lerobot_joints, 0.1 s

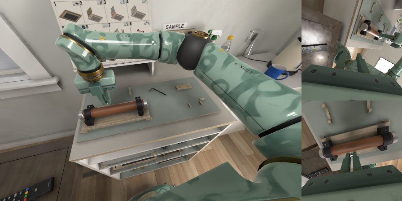R joints 104 4 -86 82 -126 116 47, 487 41 122, 0 0 -100, -12 -99 0, 8. L joints 61 80 -35 109 -92 108 -4, 418 326 184, 0 -61 -79, 0 -79 61, 30. Torso joints 263. Base. Head -20 49. Camera 170 -27 444, 61 -22 -76, -34 -94 0
{"right_j1.pos": 103.5, "right_j2.pos": 3.8, "right_j3.pos": -86.4, "right_j4.pos": 81.9, "right_j5.pos": -126.4, "right_j6.pos": 115.7, "right_j7.pos": 46.9, "right_grip.pos": 8, "left_j1.pos": 61.5, "left_j2.pos": 80.1, "left_j3.pos": -35.4, "left_j4.pos": 108.8, "left_j5.pos": -91.6, "left_j6.pos": 107.8, "left_j7.pos": -4.2, "left_grip.pos": 27, "t1.pos": 263.4, "forward.pos": 0.0, "left.pos": 0.0, "turn_left.pos": 0.0, "pan.pos": -20.2, "tilt.pos": 49.4}

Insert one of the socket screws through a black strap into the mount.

{"right_j1.pos": 104.3, "right_j2.pos": -5.1, "right_j3.pos": -85.9, "right_j4.pos": 74.0, "right_j5.pos": -126.6, "right_j6.pos": 116.0, "right_j7.pos": 47.6, "right_grip.pos": 0, "left_j1.pos": 61.5, "left_j2.pos": 80.2, "left_j3.pos": -35.2, "left_j4.pos": 108.9, "left_j5.pos": -91.4, "left_j6.pos": 107.8, "left_j7.pos": -4.2, "left_grip.pos": 27, "t1.pos": 262.7, "forward.pos": 0.0, "left.pos": -0.1, "turn_left.pos": 0.0, "pan.pos": -20.1, "tilt.pos": 49.4}
